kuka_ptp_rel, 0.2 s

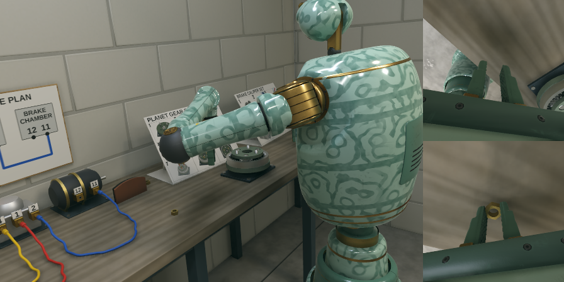R joints 80 65 -88 70 -118 87 -54, 501 -517 36, 0 -1 -100, 56 -83 1, 22. L joints 77 43 -67 118 126 -130 -28, 430 179 157, 1 -1 -100, 57 -82 1, 22. Torso joints 303. Base. Camera -350 1011 557, 65 -70 -28, -75 -66 -9

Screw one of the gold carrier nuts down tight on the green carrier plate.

R: PTP_REL {A1 1.72, A2 0.01, A3 -0.54, A4 6.32, A5 -2.09, A6 1.80, A7 -0.75}
R: GRIP(0.0)
